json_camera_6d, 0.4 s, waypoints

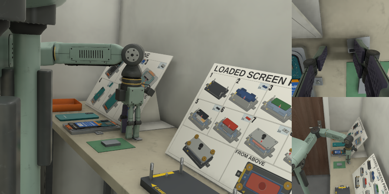R -58 107 1039, -8 98 19, 51 20 -84, 48. Base. Camera 333, 8 -98 -19
{"arm": {"position": [-0.058, 0.107, 1.039], "rotation": [0.859, -0.029, 0.511, 0.506, 0.202, -0.838], "gripper": 0.048}, "base": [0.000, 0.000, 0.000]}

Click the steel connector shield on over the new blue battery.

{"arm": {"position": [-0.055, 0.079, 1.030], "rotation": [0.844, -0.165, 0.511, 0.536, 0.226, -0.813], "gripper": 0.048}, "base": [0.000, 0.000, 0.000]}
